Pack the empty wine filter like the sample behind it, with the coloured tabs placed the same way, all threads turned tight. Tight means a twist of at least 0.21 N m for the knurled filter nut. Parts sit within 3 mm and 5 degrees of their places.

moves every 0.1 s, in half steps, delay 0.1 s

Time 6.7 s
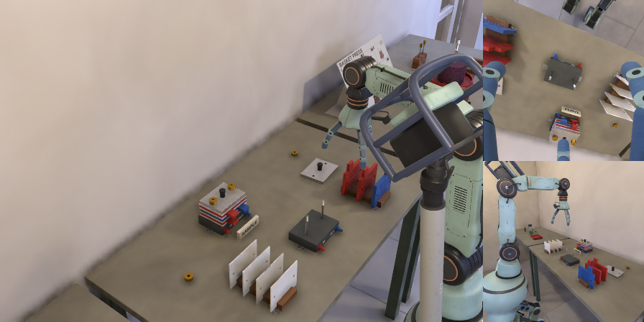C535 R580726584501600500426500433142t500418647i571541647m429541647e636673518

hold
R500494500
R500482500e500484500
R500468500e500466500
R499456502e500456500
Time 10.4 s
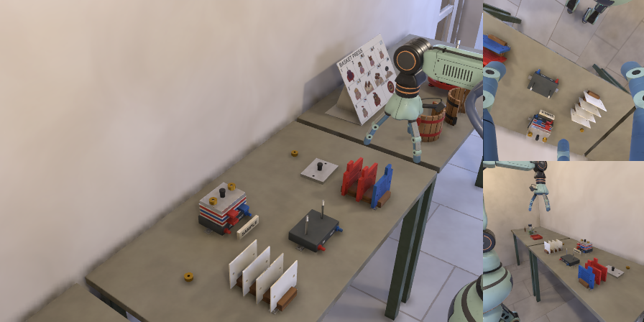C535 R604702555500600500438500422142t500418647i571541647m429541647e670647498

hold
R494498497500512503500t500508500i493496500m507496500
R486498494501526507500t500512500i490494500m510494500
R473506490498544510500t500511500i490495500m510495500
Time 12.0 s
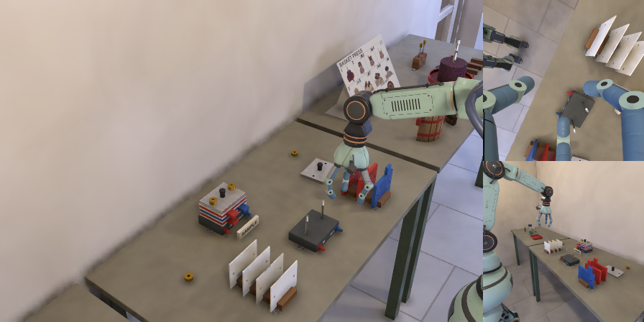C535 R565737539490598482435507575058t500456647i529517647m471517647e647652512

R440568478483576488500t500512500i497498500m503498500
R440568478485576487500t500503499i495497498m505497498
R441568476483576486500t500511497i484491494m516491494
R442568478483576486500t500503499i497498499m503498499
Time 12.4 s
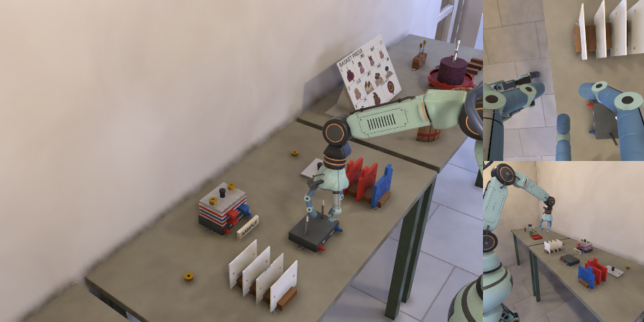C535 R552752533489597477488522597039t500467646i522512645m478512645e633657516

R444566479486576486500t500511497i490494496m510494496
R444566479486576486500t500500502i508505503m492505503
R445564478485576487500
R447562479485576487500
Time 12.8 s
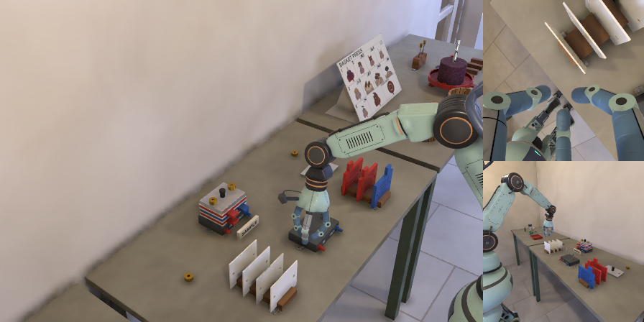C535 R540767528486595474544530584037t500472646i522513646m478513646e621665519

R451558481485574487500
R454550481485570487500
R462540484487564490500
R473526490490548493500
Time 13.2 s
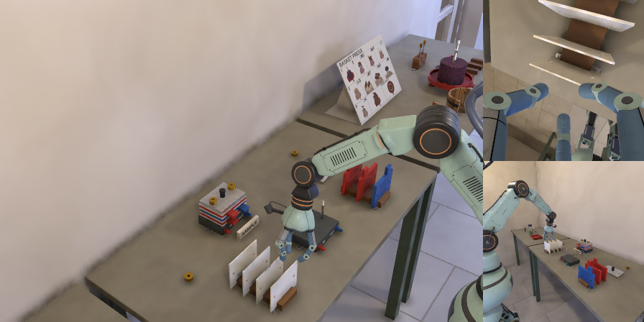C535 R531777525482594472580530552043t500471647i525515647m475515647e614671519

R486512494493530496500
R494504497499514499500
R499502499500504500500
R500500500
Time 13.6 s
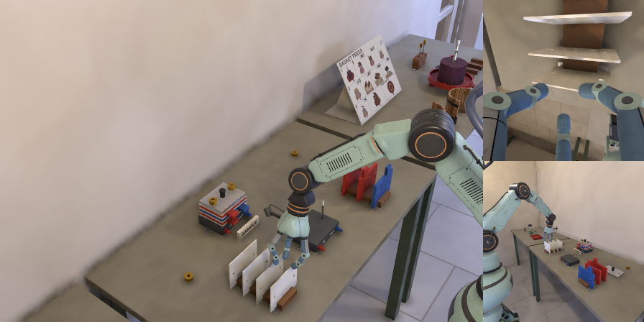C535 R528780523479594473589529534043t500471647i525515647m475515647e611673519

R501500501500500500500
R501504501t500506500i496497500m504497500
R500522500
R501542499t500506500i496497500m504497500
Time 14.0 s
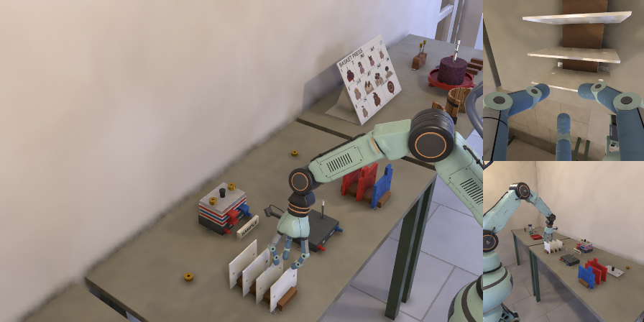C535 R528781524479594473589529534038t500474647i524514647m476514647e611673519

R501548499499502499500t500506500i496498500m504498500
R500542500t500506500i496498500m504498500
R500528500500500500500t500506500i496498500m504498500
R500516500t500506500i496498500m504498500
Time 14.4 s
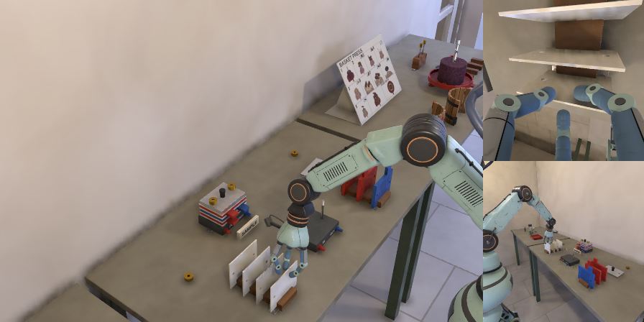C535 R528790523480594472590529533026t500482647i519511647m481511647e607677520

R501508499t500506500i496498500m504498500
Rt500506500i496498500m504498500
Rt500506500i496497500m504497500
Rt500506500i495497500m505497500
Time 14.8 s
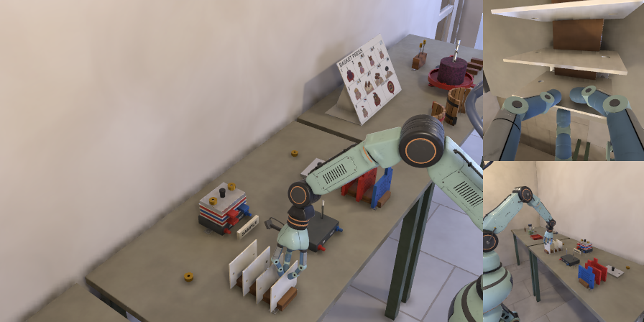C535 R529792523480594472590529533012t500490647i514508647m486508647e607678521

Rt500506500i495497500m505497500
Ri495497500m505497500
Rt500501499i495497500m501500499
Ri495497500m500500499
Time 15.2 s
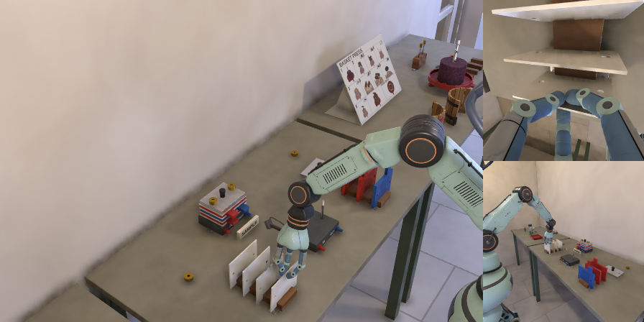C535 R529791523480594472590529533004t500493648i509505647m489507648e607678521

Rt500503498i496498499m503498498
Rt500511495i490494493m513492494
Rt500519490i481489485m522487486
Rt500523485i475485478m528484479
R500496500i476485479
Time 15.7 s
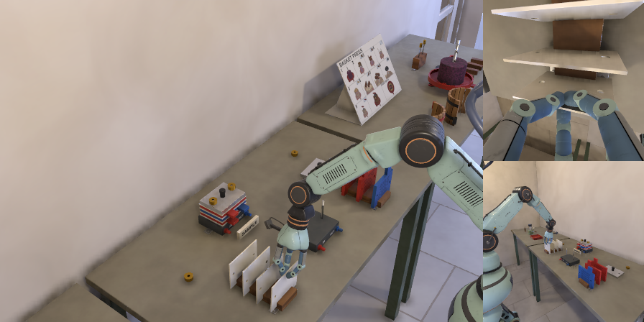C535 R529791523480594472590529533000t500495647i506504646m490506647e607678521

R500480500m526484480
R501456501501500501500i476485480
R503430503506500506500
R507410507511500512500
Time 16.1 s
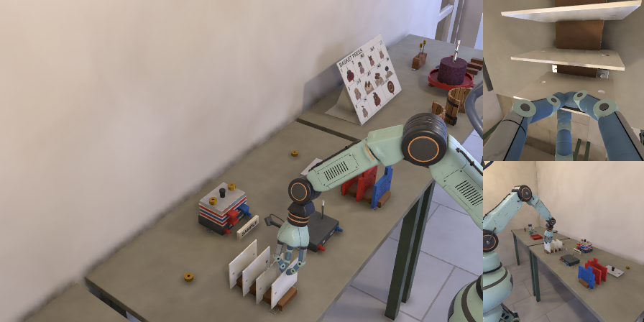C535 R529787523479594473590529533000t500496646i506504646m491506647e609676520

R517396517524498522500
R526396527536496532500
R535416539542496538500
R539440549545496538500
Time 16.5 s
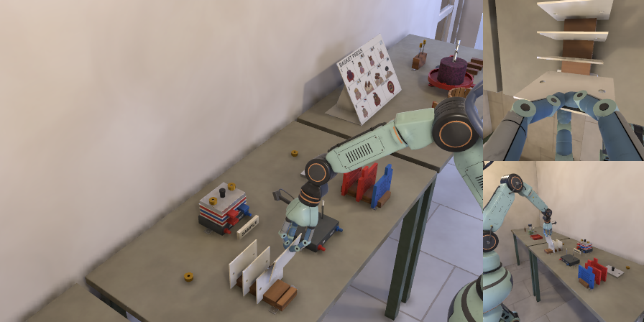C535 R531766528464593489584537540000t500496646i506504646m491506647e625661514

R541466560547496535500
R545484567547496535500
R549504575546494533500
R551520579543492531500
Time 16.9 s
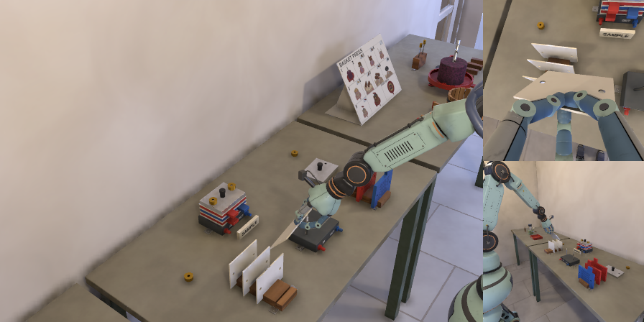C535 R540756541440578516571542557000t500496646i506504646m491506647e643653510

R552534583538492528500
R554544585532494528500
R554550585525494529500
R551556582519496529500
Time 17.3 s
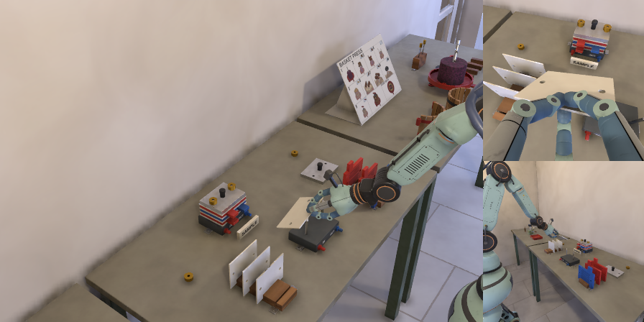C535 R552763560422553532556538573000t500496646i506504646m491506647e639656520

R549562580514496531500
R549568580509496536500
R548568576505498543500
R544564569503498547500
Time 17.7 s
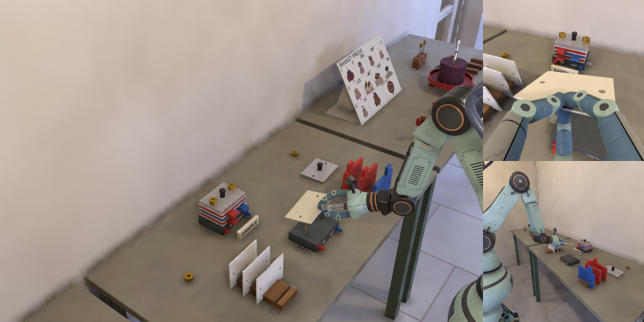C535 R562775575412533533545543578000t500496646i506504646m491506647e630669540

R532550550503496541500
R519530531502496531500
R508514514
R503504503501500504500
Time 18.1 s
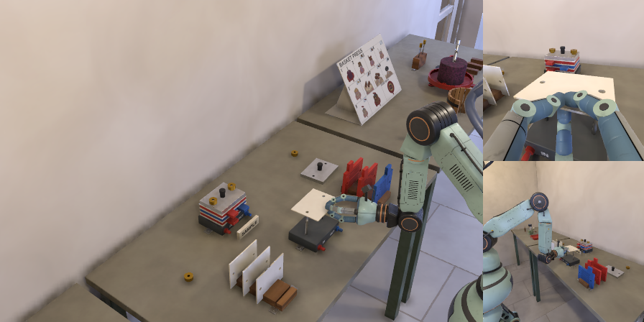C535 R569784586405506531529553579000t500496646i506504646m491506647e627693564

R500500500
hold
hold
hold
R499502496501500501500
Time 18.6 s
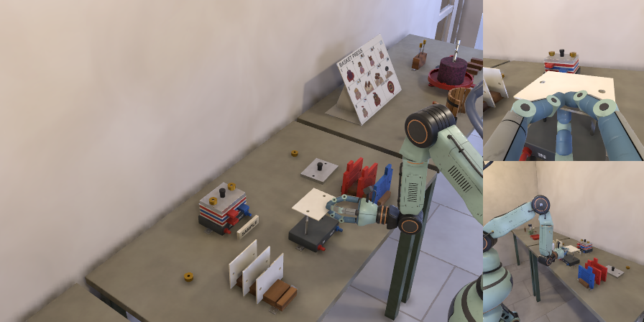C535 R569785587405504531528553580000t500496646i506504646m491506647e627695565

R499506493501498501500
R499508493
R500506497500498500500
R499506499
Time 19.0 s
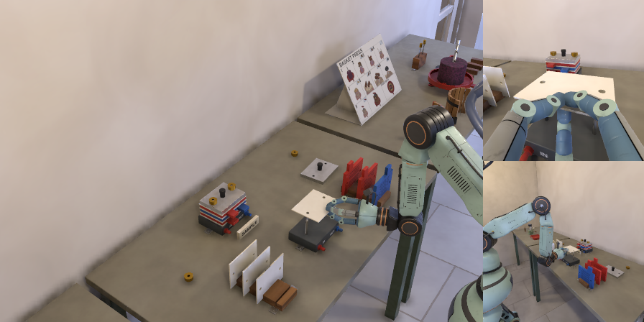C535 R569786586405503530527553580000t500496646i506504646m491506647e626696565

R500508500
R500510500499500499500
R500512500496500493500
R500510500492500489500
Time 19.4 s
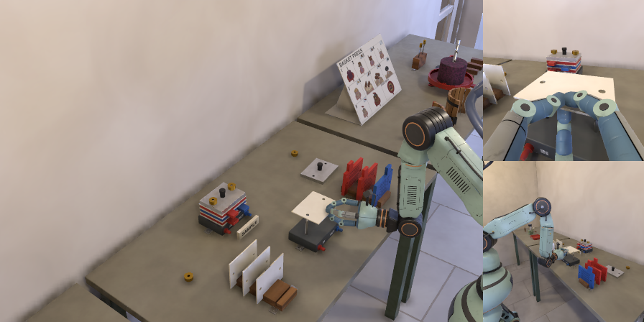C535 R569788586405505529527554580000t500496646i506504646m491506647e626697566

R500506500490500487500
hold
R500502500497500497500
hold
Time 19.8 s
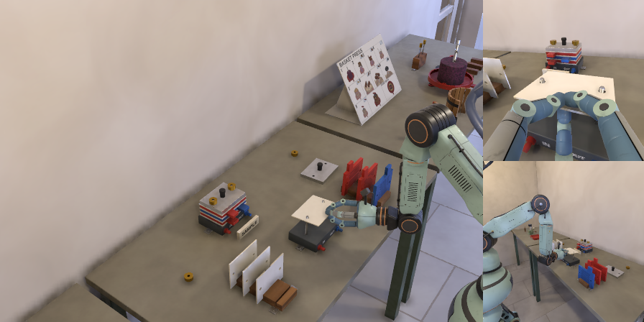C535 R569789585405513529531555577000t500496646i506504646m491506647e627694564

hold
R499510501494500494500
R499522501490500487500
R497532500486500483500
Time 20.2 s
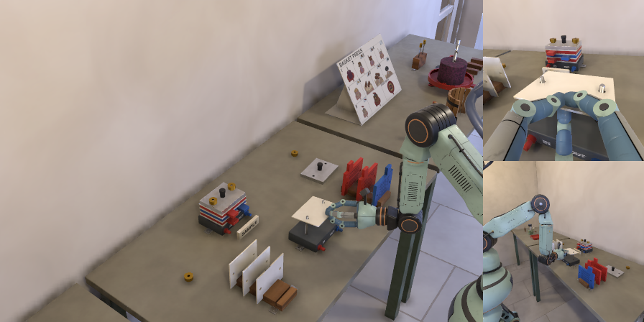C535 R569791586406517528533557576000t500496646i506504646m491506647e627693564

R496538501483500480500
R497534503486500480500
R499524501489500486500
R500514500493500490500
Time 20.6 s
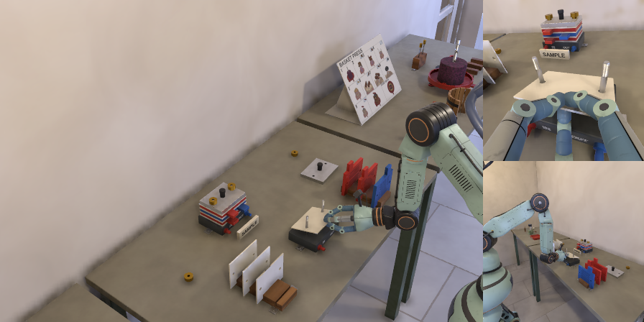C535 R568798586408531526540559570000t500496646i506504646m491506647e627692563

hold
hold
Rt500516490i481489486m520487486
Rt500506497i493496496m507495496
Rt500499500i501500500m499500500
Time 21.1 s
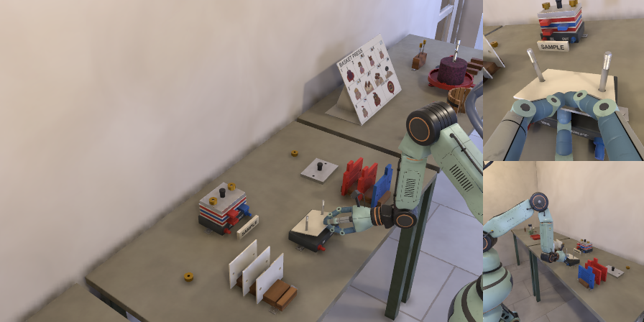C535 R568800586410535525542559568000t500496646i506504646m491507647e627691562

Rt500497500i503501500m498501500
Rt500495500i504502500m496502500
Rt500490500i506504500m492504499
Rt500490500i506503500
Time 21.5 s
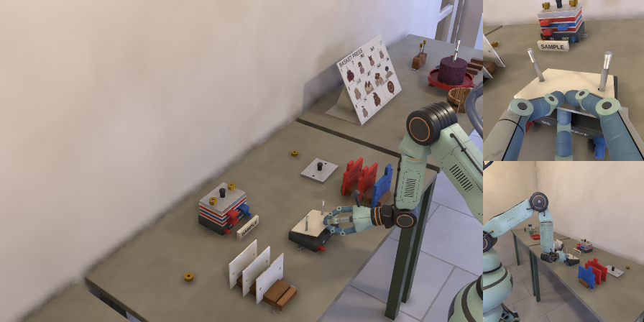C535 R568800586410535525542559568006t500492647i509505646m488508647e627691562

Rm496502500
Rm499500500
hold
hold
R506500497
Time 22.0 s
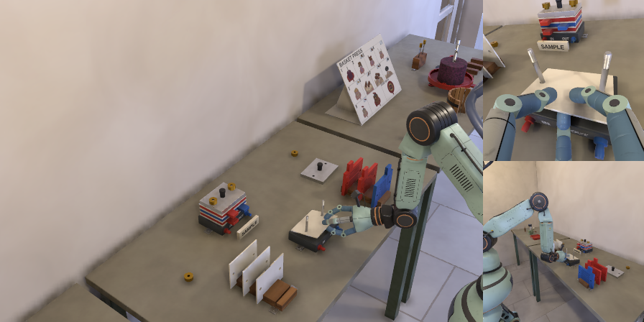C535 R568800586410535525542559568022t500482647i515508646m481511647e627691562

R513500496
R521498493
R528498492
R530498494m501499500
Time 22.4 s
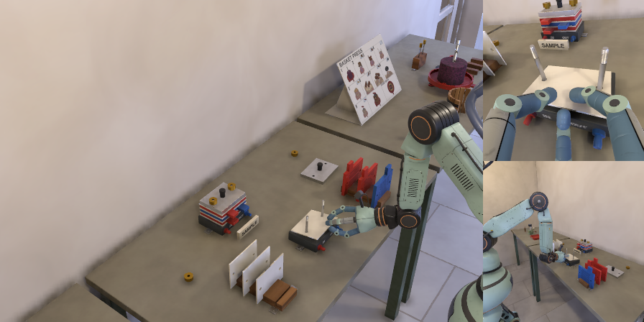C535 R572800585410535525542559568022t500482647i515508646m481511647e628691563

R524498493m503498500
R513498496m503498500
hold
hold
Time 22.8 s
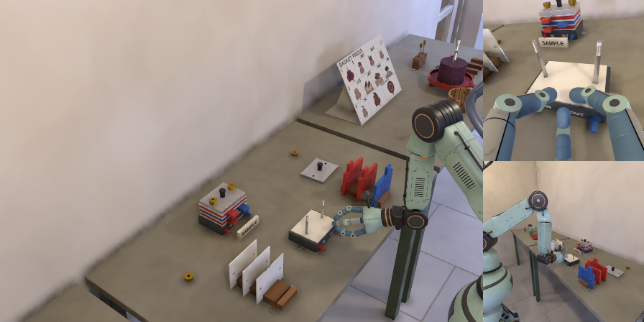C535 R576799584410535525542559568020t500482647i515508646m484509647e631690564

R505490509503502492500t500494500i506503500m495503500
R511480520506504480500t500485500i513508500m488507500
R518468536512506466500
R525458549514510456500
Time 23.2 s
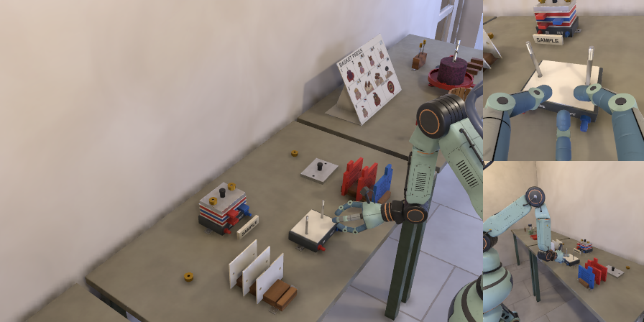C535 R577797587414543528549552569037t500472647i522513646m477513647e633685561

R531454559512514452500
R534454564511516451500m498501500
R534454567508518453500i501500500
R533458569504520455500
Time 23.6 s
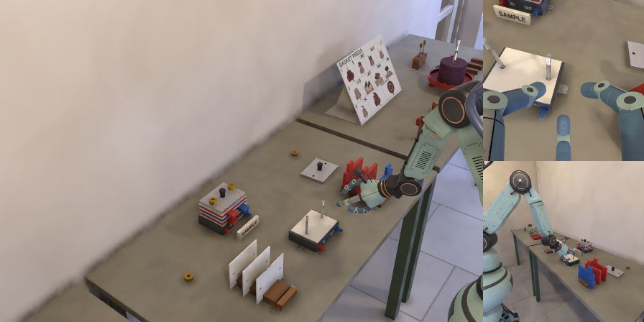C535 R585788600437567540569525568049t500467647i528516646m472516647e640668546

R533460569501522455500
R534462570498526458500
R533464571494528459500
R531466570488528462500
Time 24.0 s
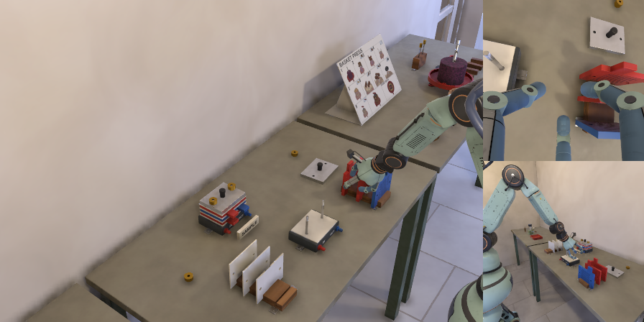C535 R594780617473584548585497553049t500467647i528516646m472516647e642662538

R532466574485530464500
R531474573484532466500
R531482570479532467500
R527490563478530471500
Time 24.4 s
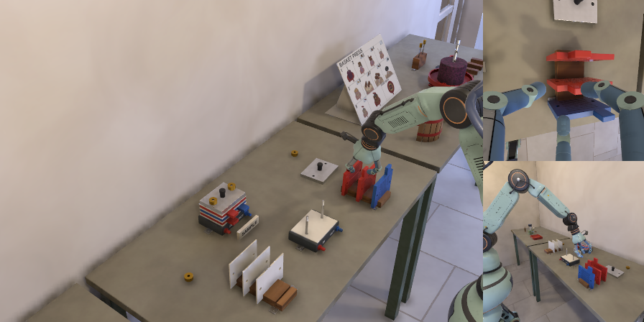C535 R601774631502591541591482536049t500467647i528516646m472516647e639666543

R520498547481526480500
R512504527486518486500
R508504511
hold
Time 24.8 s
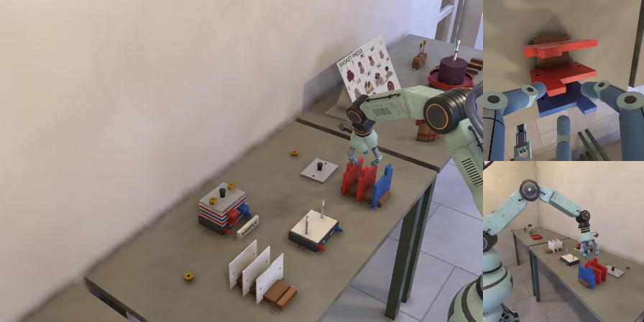C535 R606774639521594526593473524049t500467647i528516646m472516647e634678555

R500500500500500500500
hold
hold
hold
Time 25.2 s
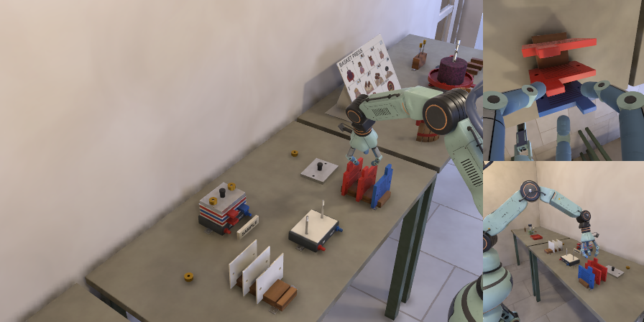C535 R606774639521594526593473524049t500467647i528516646m472516647e634678555

hold
R499524501t500505500i496498500m505497500
R499546501
R500552503t500505500i496498500
R499542501t500505500i496498500m505497500
